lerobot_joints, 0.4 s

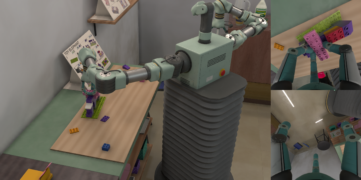R joints 121 90 -88 130 -132 153 92, 260 -430 238, 0 0 -100, 37 93 0, 142, tips 0 -82 147, 71 41 147, -71 41 147. L joints 105 84 -100 104 -124 111 -63, 389 506 129, 4 -1 -100, 69 -72 4, 22, tips 0 28 145, 6 -13 140, -6 -13 140. Torso joints 348. Base. Camera -963 1225 1056, 68 -52 -52, -62 -78 -3
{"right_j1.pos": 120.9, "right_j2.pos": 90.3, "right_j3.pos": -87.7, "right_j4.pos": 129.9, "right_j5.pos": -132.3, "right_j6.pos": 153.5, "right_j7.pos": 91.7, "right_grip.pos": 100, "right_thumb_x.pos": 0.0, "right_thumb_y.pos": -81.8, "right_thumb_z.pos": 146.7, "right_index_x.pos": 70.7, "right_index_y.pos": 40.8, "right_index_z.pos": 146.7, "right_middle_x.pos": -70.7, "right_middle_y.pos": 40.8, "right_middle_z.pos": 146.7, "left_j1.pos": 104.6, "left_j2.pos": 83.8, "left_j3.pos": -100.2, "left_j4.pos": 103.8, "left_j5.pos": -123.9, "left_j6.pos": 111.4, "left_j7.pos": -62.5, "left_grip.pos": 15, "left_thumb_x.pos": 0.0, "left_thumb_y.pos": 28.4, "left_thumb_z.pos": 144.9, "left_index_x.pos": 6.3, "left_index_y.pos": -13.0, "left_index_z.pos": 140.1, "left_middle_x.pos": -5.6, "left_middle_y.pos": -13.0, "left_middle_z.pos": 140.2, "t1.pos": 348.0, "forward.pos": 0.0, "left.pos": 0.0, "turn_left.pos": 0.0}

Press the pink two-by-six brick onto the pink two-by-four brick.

{"right_j1.pos": 121.1, "right_j2.pos": 90.4, "right_j3.pos": -87.5, "right_j4.pos": 130.1, "right_j5.pos": -132.5, "right_j6.pos": 153.9, "right_j7.pos": 91.5, "right_grip.pos": 100, "right_thumb_x.pos": 0.0, "right_thumb_y.pos": -81.8, "right_thumb_z.pos": 146.7, "right_index_x.pos": 70.7, "right_index_y.pos": 40.8, "right_index_z.pos": 146.8, "right_middle_x.pos": -70.7, "right_middle_y.pos": 40.8, "right_middle_z.pos": 146.8, "left_j1.pos": 105.0, "left_j2.pos": 83.7, "left_j3.pos": -100.1, "left_j4.pos": 103.9, "left_j5.pos": -124.6, "left_j6.pos": 113.3, "left_j7.pos": -63.3, "left_grip.pos": 19, "left_thumb_x.pos": 0.0, "left_thumb_y.pos": 31.8, "left_thumb_z.pos": 145.3, "left_index_x.pos": 9.2, "left_index_y.pos": -14.7, "left_index_z.pos": 140.6, "left_middle_x.pos": -8.2, "left_middle_y.pos": -14.3, "left_middle_z.pos": 140.8, "t1.pos": 347.8, "forward.pos": 0.0, "left.pos": 0.0, "turn_left.pos": 0.0}
